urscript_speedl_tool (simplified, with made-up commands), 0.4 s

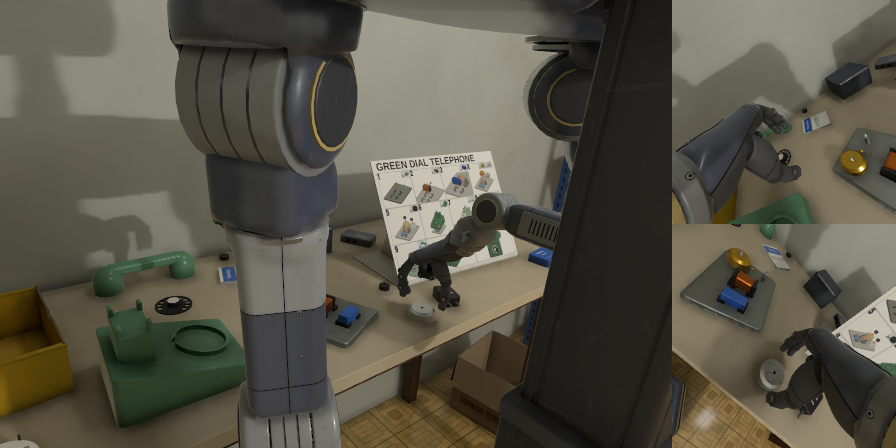R 199 443 818, 0 100 0, -75 0 66, 69, tips 15 4 124, 24 89 125, 7 89 125, -10 41 66, -22 39 60. L -140 306 751, -8 93 35, 45 35 -82, 63, tips 15 -8 125, 24 -86 126, 6 -85 126, -10 -40 66, -21 -39 60. Base. Camera 489, 2 34 94, 100 -5 0

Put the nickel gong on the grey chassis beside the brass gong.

right: speedl(in_tool([-0.002, -0.002, 0.042, 0.00, 0.00, 0.00]), a=5)
right: rq_move(96)
right: set_thumb([0.000, 0.011, 0.000])
right: set_index([0.000, -0.006, 0.000])
right: set_middle([0.000, -0.003, 0.000])
right: set_ring([0.000, -0.003, 0.001])
right: set_little([0.002, 0.002, -0.001])
left: speedl(in_tool([0.000, 0.000, 0.000, 0.00, 0.00, 0.00]), a=5)
left: rq_move(86)
left: set_thumb([0.000, 0.000, 0.000])
left: set_index([0.000, 0.000, 0.000])
left: set_middle([0.000, 0.000, 0.000])
left: set_ring([0.000, 0.000, 0.000])
left: set_little([0.000, 0.000, 0.000])
set_base([0.000, 0.000, 0.000])
